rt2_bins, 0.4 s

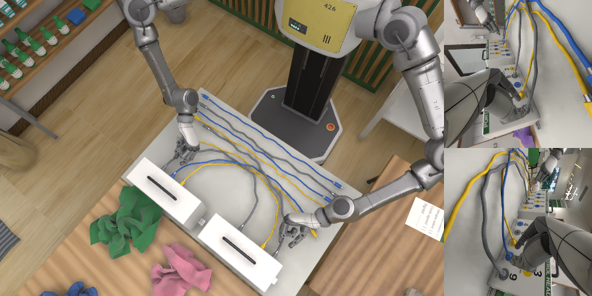R 662 -212 77, 78 -19 -60, 24 97 2, 9, tips 16 34 134, 17 69 135, 7 49 71, -11 45 64. L 701 281 72, 81 8 -58, -11 99 -1, 9, tips 16 -33 134, 16 -69 136, 7 -49 70, -12 -45 64. Base. Camera 853 227 1252, -25 -26 -93, -56 83 -8

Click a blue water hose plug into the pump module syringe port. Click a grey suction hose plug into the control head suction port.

0 91 117 130 132 133 75 232 128 128 128 128 128 128 128 127 132 128 127 131 96 134 129 123 133 181 230 128 128 128 128 128 127 127 129 132 129 130 132 128 128 128
